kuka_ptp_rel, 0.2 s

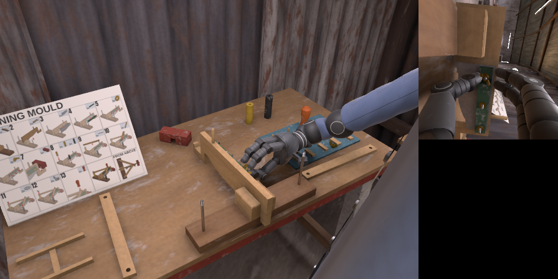R joints 58 64 -105 89 10 64 51, 644 -291 915, 0 100 -5, -4 5 100, 24, tips 0 -25 177, 15 22 178, -15 22 178. Torso joints 832. Base. Camera 58 247 1593, 67 -45 -59, -58 -82 -3

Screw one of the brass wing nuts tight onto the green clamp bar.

PTP_REL {A1 -0.29, A2 0.59, A3 0.66, A4 0.93, A5 -1.09, A6 -0.35, A7 -0.75}
GRIP(25.2)
